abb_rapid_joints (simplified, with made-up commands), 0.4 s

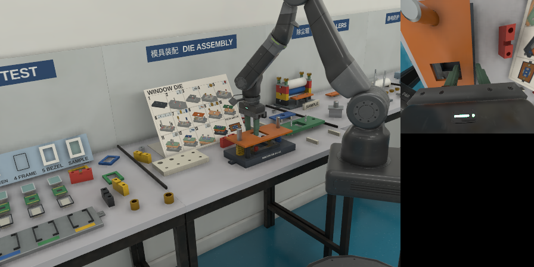R joints 7 39 101 0 41 -62, 474 -119 82, 0 0 -100, 81 -58 0, 39. Torso joints 464. Base. Camera 127 1200 600, 38 -86 -35, -92 -38 -7
MoveAbsJ [7.4,38.5,100.8,0.0,40.8,-61.8], v10, fine, tool0;
g_MoveTo 39.3;
Set_torso [463.6];
Set_base [0.0,0.0,0.0];

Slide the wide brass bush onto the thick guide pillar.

MoveAbsJ [7.3,35.7,100.2,0.0,44.1,-61.8], v30, fine, tool0;
g_MoveTo 39.8;
Set_base [0.1,-0.1,0.0];
